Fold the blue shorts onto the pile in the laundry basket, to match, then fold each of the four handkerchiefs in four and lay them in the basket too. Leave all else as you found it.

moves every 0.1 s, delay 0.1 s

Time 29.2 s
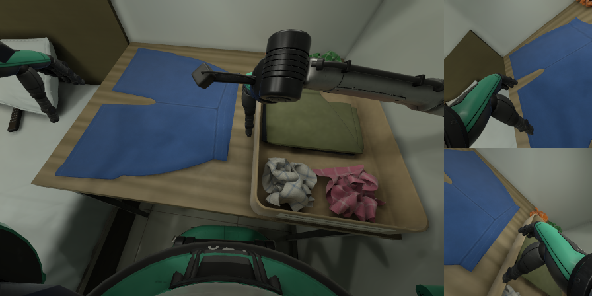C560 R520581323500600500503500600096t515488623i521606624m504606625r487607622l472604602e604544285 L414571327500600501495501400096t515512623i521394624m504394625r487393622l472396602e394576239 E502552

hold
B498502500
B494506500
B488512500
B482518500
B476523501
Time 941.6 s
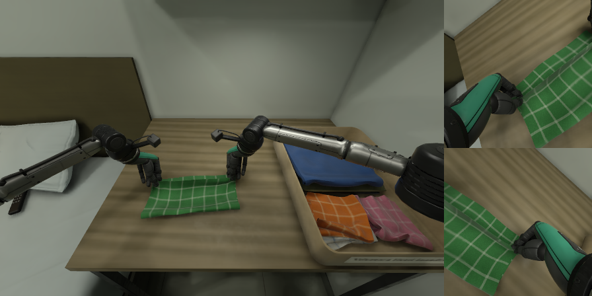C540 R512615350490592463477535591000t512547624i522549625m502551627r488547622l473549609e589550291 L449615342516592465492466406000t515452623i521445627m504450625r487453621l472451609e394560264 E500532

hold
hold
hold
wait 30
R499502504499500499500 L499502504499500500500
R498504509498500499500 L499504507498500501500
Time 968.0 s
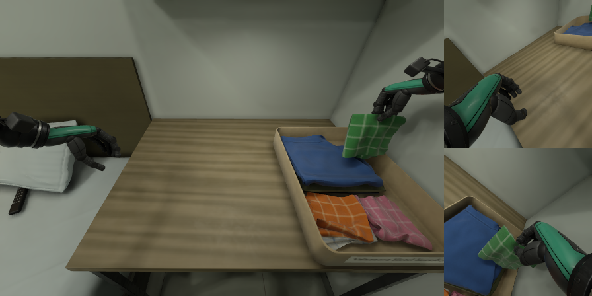C540 R622566365500600500499500600000t515548620i518561625m503558625r487554621l473555609e626534258 L426580336535594496467508406035t515478624i521428625m504428625r487427621l473425609e377537235 E500532

hold
hold
R500499500500500501500
hold
hold
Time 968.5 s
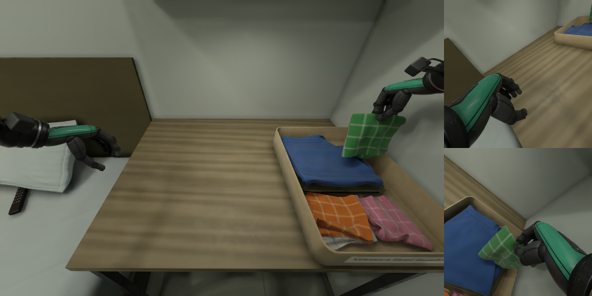C540 R622565365500600500499500600000t515548620i518561625m503558625r487554621l473555609e626534258 L426580336535594496467508406035t515478624i521428625m504428625r487427621l473425609e377537235 E500532

hold
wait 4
R500506492
R501512485
R502514482
R501514481
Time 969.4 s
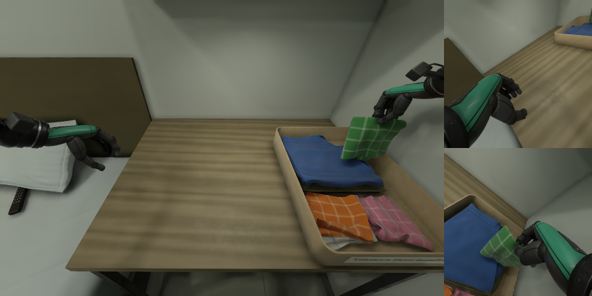C540 R623568362500600500499500600000t515548620i518561625m503558625r487554621l473555609e628535255 L426580336535594496467508406035t515478624i521428625m504428625r487427621l473425609e377537234 E500532

R500513479
R500513476
R500512475
R500513474
R500513476499500500500
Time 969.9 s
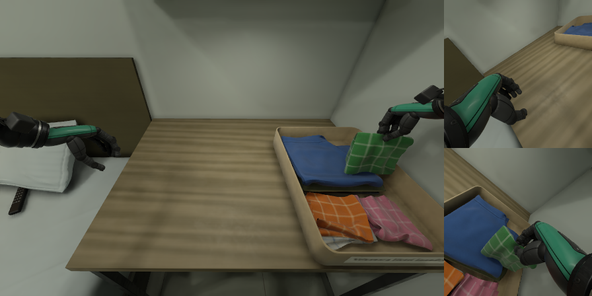C540 R623575351500600500500500600000t515548620i518561625m503558625r487554621l473555609e632535242 L426580336535594496467508406035t515478624i521428625m504428625r487427621l473425609e377537235 E500532

R500513477498500500500
R500513478497500500500
R500514478497500500500
R500514478497500500500
R500514478497500500500
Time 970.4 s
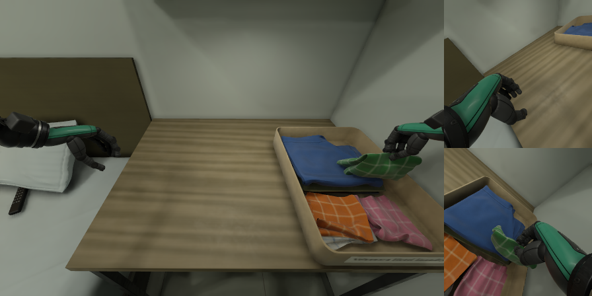C540 R623583339500600497500503600000t515548620i518561625m503558625r487554621l473555609e634534231 L426580336535594496467508406035t515478624i521428625m504428625r487427621l473425609e377537235 E500532

R500515478497500500500
R500516479
R500518479498500501500e500500485
R500518479497500501500e499500486
R500517478497500500500e499499485
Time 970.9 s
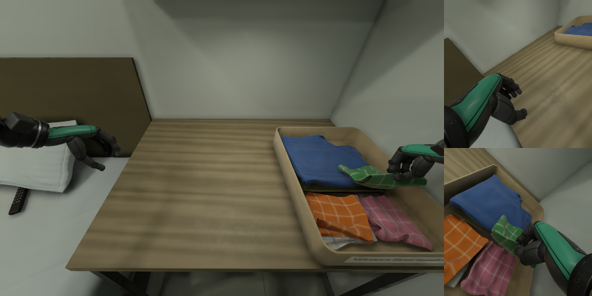C540 R623591327500600493500507600000t515548620i518561625m503558625r487554621l473555609e634532222 L426580336535594496467508406035t515478624i521428625m504428625r487427621l473425609e377537235 E500532

R500517478497500500500
R499515482497500500500
R500515484497500500500
R500514486497500500500
R500514485496500500500
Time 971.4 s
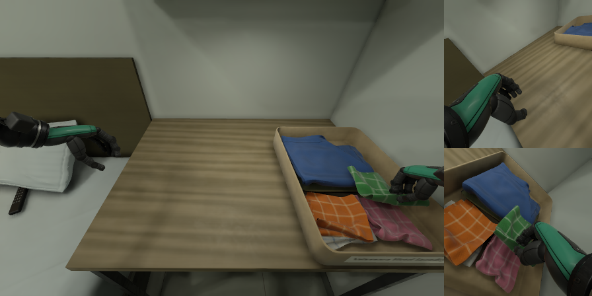C540 R623600317500599488500512599000t515548620i518561625m503558625r487554621l473555609e633531216 L426580336535594496467509406035t515478624i521428625m504428625r487427621l473425609e377537235 E500532

R500514485496500500500
R500513486497500500500
R500512487497500500500
R500511489
R500511490498500500500
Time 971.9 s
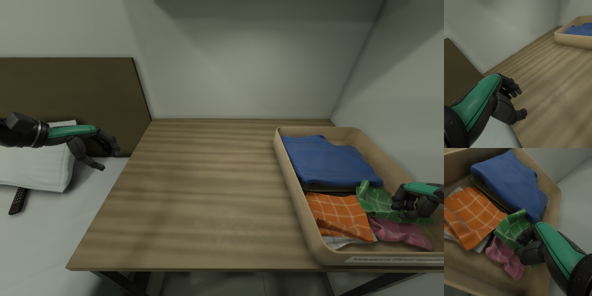C540 R623607309500598482500518598000t515548620i518561625m503558625r487554621l473555609e633530213 L426580336535594496467508406035t515478624i521428625m504428625r487427621l473425609e377537235 E500532

R500510490498500500500
R500506494498500500500
R500502498
hold
hold
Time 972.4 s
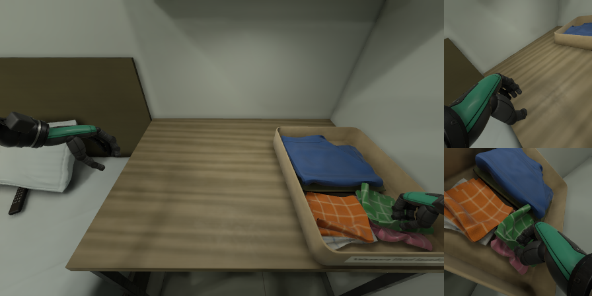C540 R623611305500598479500521598000t515548620i518561625m503558625r487554621l473555609e632529212 L426580336535594496467509406035t515478624i521428625m504428625r487427621l473425609e377537235 E500532

hold
R501500497499500500500
R501501493498500500500
R502501492498500500500
R501501492498500500500
R500501494
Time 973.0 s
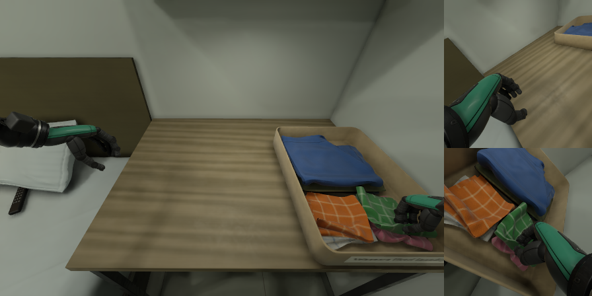C540 R624612303500597477500523597000t515548620i518561625m503558625r487554621l473555609e632529211 L426580336535594496467508406035t515478624i521428625m504428625r487427621l473425609e377537234 E500532

R499502497
hold
hold
hold
R500499499t503518491i502483493m501492496
R499499498t503514494i502485495m501493498
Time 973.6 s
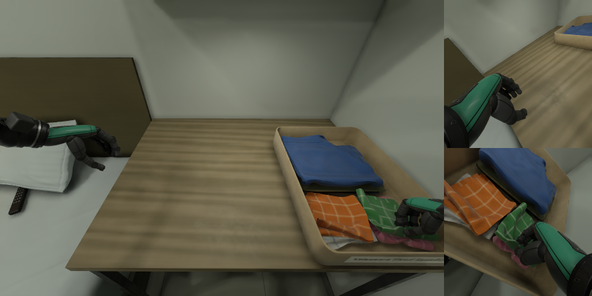C540 R623612301500597476500524597000t515548620i518561625m503558625r487554621l473555609e632529211 L426580336535594496467508406035t515478624i521428625m504428625r487427621l473425609e377537234 E500532

Rt502508497i502488496m501495498r500502501l500502500
R500500498t500495501i500495498m501499499r500505501l499505500
R501500497t499484504i500501500m501504500r500509500l499508500
R500499497t498486504i500499500m500502500r500505500l500505500
R500499498t499482503i500507500m500508500r500508500l500508500
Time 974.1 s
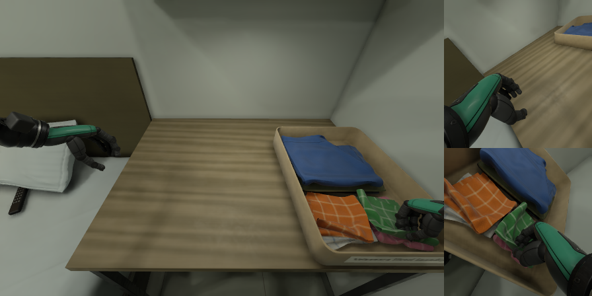C540 R624612300500597476500524597006t516539623i521559625m504560625r487560622l472561609e632528210 L426580336535594496467508406035t515478624i521428625m504428625r487427621l473425609e377537234 E500532

R500499498t499491501
R500496498t500495500i500505500
R499493498
R500491499l500501500
R500491499
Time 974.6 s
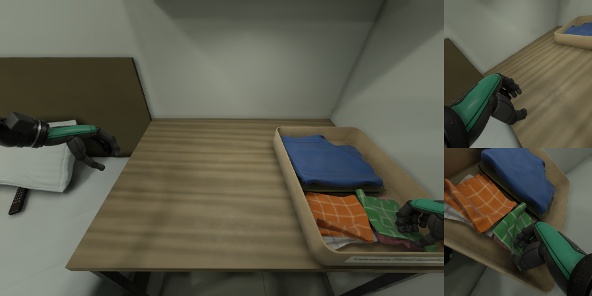C540 R623610299500597476500524597023t515528625i521566625m504566625r487566622l472568609e631528208 L426580336535594496467508406035t515478624i521428625m504428625r487427621l473425609e377537234 E500532

R500491499e499502495
R500490499
R500486502
R499481505
R499478507
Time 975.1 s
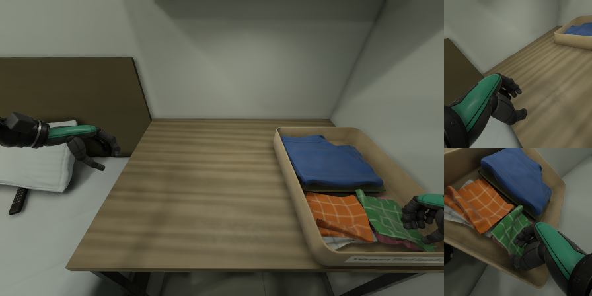C540 R623604300500597476500524597024t515527624i521566625m504566625r487566622l472568609e631528206 L426580336535594496467509406035t515478624i521428625m504428625r487427621l473425609e377537235 E500532

R499478506
R499479506
R499480506
R499487504
R500495502
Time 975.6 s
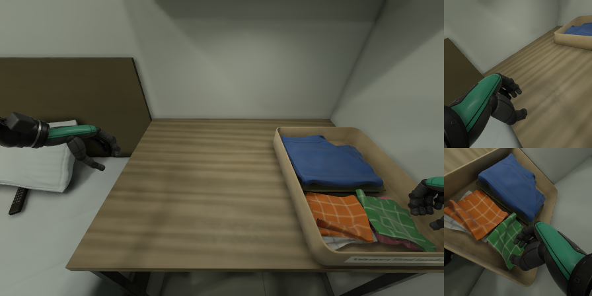C540 R623593303500597476500524597024t515527625i521566626m504566625r487566622l472568609e631528207 L426580336535594496467508406035t515478624i521428625m504428625r487427621l473425609e377537235 E500532

hold
hold
R495488503501499500500t500498500i500502500m500502501r500502500l500502500
R491476506502498500500t500497500i500503500r500503500l500503500
R489470507503498500500t500496500i500504500m500504500r500504500l500504500
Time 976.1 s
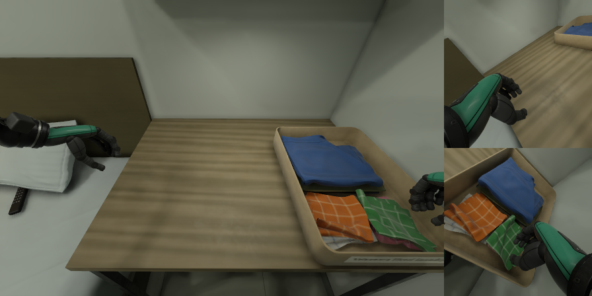C540 R622590304500597477499523597025t515527625i521567626m504567625r487567622l472569609e631528207 L426580336535594496467508406035t515478624i521428625m504428625r487427621l473425609e377537235 E500532

R489470507503498500500t500498500i500502500m500502500r500502500l500502500e501505502
R489470508503498500500t500496500i500504500m500504500r500504500l500504500
R488471508503497501500t500498500i500502500m500502500r500502500l500502500
R485473509503497501500t500495500i500504500m500504500r500505500l500505500
R482475511503497500500t500498500i500501500m500501500r500502500l500501500
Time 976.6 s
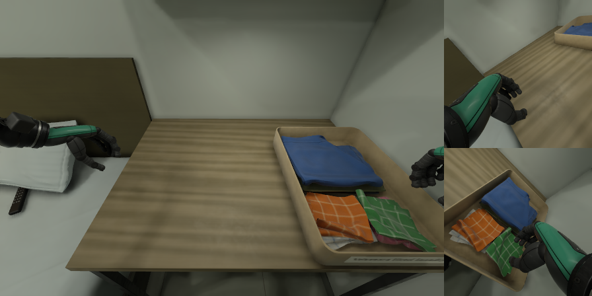C540 R616574308501598483494517598035t515522624i521572626m504572625r487572622l472574609e632529209 L426580336535594496467508406035t515478624i521428625m504428625r487427621l473425609e377537235 E500532

R481476512503497500500t500495500i500504500m500504500r500505500l500504500
R481477512503497501500t500499500i500502500m500502500r500501500l500501500
R481477511503497501500t500495500i500505500m500505500r500504500l500505500
R481477511503497500500t500499500i500502500m500502500r500501500l500502500
R481476511503497500500t500495500i500505500m500505500r500505500l500505500
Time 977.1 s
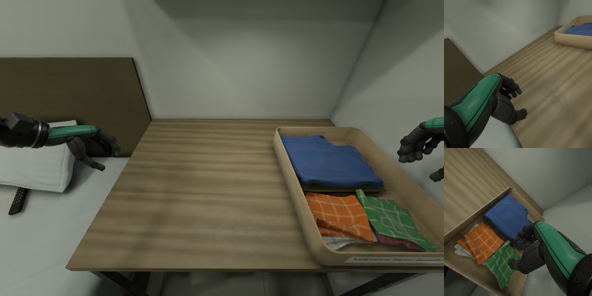C540 R605561314501599488489512599044t515517625i521576626m504577625r487577622l472579610e633530216 L426580336535594496467508406035t515478624i521428625m504428625r487427621l473425609e377537235 E500532

R482477511503498501500
R489486507
R496495502500499500500
R500499500
hold
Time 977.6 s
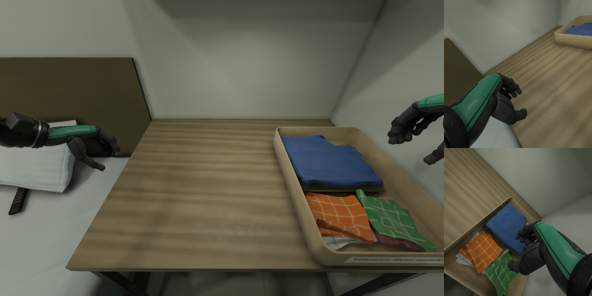C540 R599554318501600491486509599052t514514625i521580626m504581625r487581622l473583610e634530223 L427580336535594496467508406035t515478624i521428625m504428625r487427621l473425609e377537234 E500532

Rt501498500i500502500m500502500r500502500l500502500 L500499500t500502500i500498500m500498500r500498500l500498500
R497498500501500500500t501497500i500503500m500503500r500503500l500503500 L501496499501500501500t500505500i500496500m500496500r500495500l500495500
R493495500502500500500t500498500i500502500m500501500r500502500l500502500 L501492498501499502500t500502500i500498500m500498500r500498500l500498500
R491494499503500500500t500495500i500505500m500505500r500505500l500504500 L502490496501498503500t500506500i500494500m500494500r501494500l500494500
R491494499503500501500t500497500i500502500m500502500r500502500l500502500 L502490496501498503500t500502500i500498500m500498500r501499500l500499500
R491494499502500501500t500493500i500507500m500507500r500507500l500505499 L502490497501498503500t501507500i499493500m500493500r500493500l500494500
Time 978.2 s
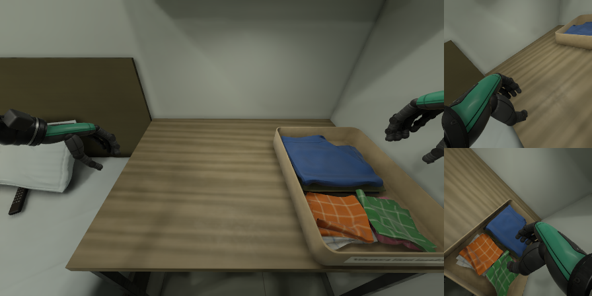C540 R597553318501600494486507599058t515511625i521583626m504583625r487584622l472586610e634530223 L427578335532595498468509406043t514482624i522424626m504424625r487424621l473421609e377536233 E500532

R491494500502500500500t500498500i500502500m500502500r500502500l500501500 L501490497501498503500t501502500i499499500m500499500r500499500l500499500
R491494500502500500500t500493500i500507500m500507500r500507500l500506498 L502490497501499503500t500507500i500494500m500494500r500494500l500494500
R491493500502500501500t500497500i500502500m500503500r500503500l500502499 L502490497501499503500t500502500i500499500m500499500r500499500l500499500
R491493499502500501500t500492500i500508500m500508500r500508500l500507497 L502490497501498502500t500507500i500493500m500493500r500493500l500494499
R491494499503500500500t500497500i500503500m500503500r500503499l500503499 L502490497500498502500t500502500i500498500m500498500r500498500l500499500
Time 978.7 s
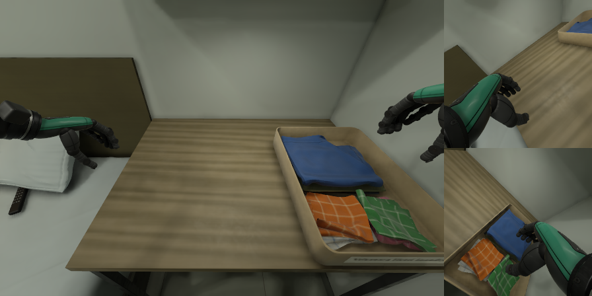C540 R592549318500600498486502599073t515503625i521591626m504591626r487592622l472592608e634530224 L428573333527596500470509405057t515489625i521417626m504417626r488417621l472414610e377533232 E500532

R492495499503500500500t500492500i500508500m500507500r500507499l500507497 L502489496500498503500t500507500i500493500m500493500r500493500l500496500
R492494500t500496500i500503500m500503500r501503500l500503499 L502489497501498503500t500502500i500498500m500498500r500498500l500498500
R492494500502500501500t500492499i500507499m500508499r501507500l500506497 L501490497501498503500t500507500i500493500m500493500r500492500l500495499
R491494500503500501500t500497500i500503500m500504500r500504500l500503499 L502491497501499503500t500503500i500497500m500497500r500497500
R491494499t500493499i500507499m500508500r500507500l500505497 L502490497501499503500t500508500i500492500m500492500r500492500l500493497
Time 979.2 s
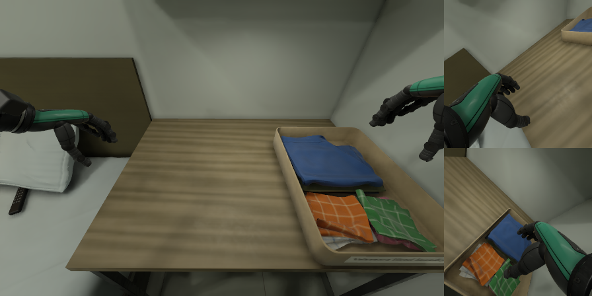C540 R588546318499600502486498599089t515494625i521599626m504598625r488599622l472599605e634530225 L428567332522597502474509404069t515495625i521411626m504411626r488411622l472409609e377532231 E500532

R492494499502500500500 L502490497501498502500t500511500i500489500m500489500r500490500l500492497
R495496500r500504500 L501494498t500514498i500487498m500486499r500487500l499488494
L500498499500500501500r500490500
Li500497499m500495500
R500500500
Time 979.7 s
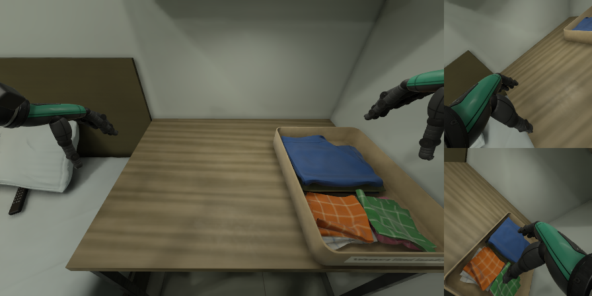C540 R585544318499600505486495599096t515488623i521604625m504606625r488607622l472604602e634530226 L429564331519598504475509404096t515510623i521398625m504395625r487395622l472398603e377531230 E500532

hold
hold
hold
hold
hold
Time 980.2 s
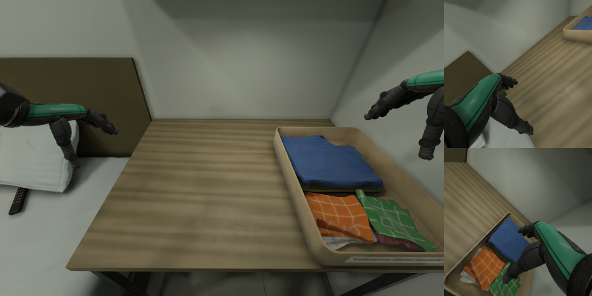C540 R585544318499600505486495599096t515488623i521604625m504606625r488607622l472604602e634530226 L429564331519598504475509404096t515512623i521394624m504394626r487393622l472396602e377531230 E500532

hold
hold
hold
hold
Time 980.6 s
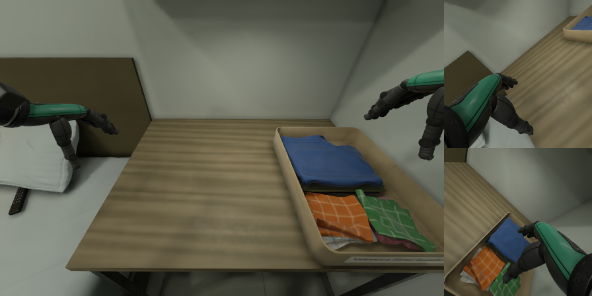C540 R585544318499600505486495599096t515488623i521604625m504606625r488607622l472604602e634530226 L429564331519598504475509404096t515512623i521394624m504394626r487393622l472396602e377531230 E500532

hold
hold
hold
hold
hold
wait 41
done
